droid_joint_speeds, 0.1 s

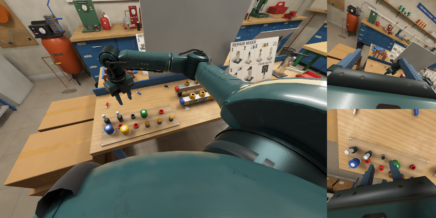R joints 79 28 -78 88 -102 94 47, 514 -111 141, 5 1 -100, 20 -98 0, 42. L joints 70 45 -8 137 67 -96 -127, 406 194 509, 88 -42 -23, -36 -90 25, 110. Torso joints 482. Base. Head -35 50. Camera 93 -45 518, 53 -37 -76, -58 -82 0

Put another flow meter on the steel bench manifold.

[0.00, -0.53, -0.11, -0.54, 0.00, -0.01, -0.44, 0.62, 0.01, -0.01, -0.01, 0.00, 0.00, -0.01, 0.01, 0.00, 0.000, 0.000, 0.000, 0.00, 0.00, 0.00]
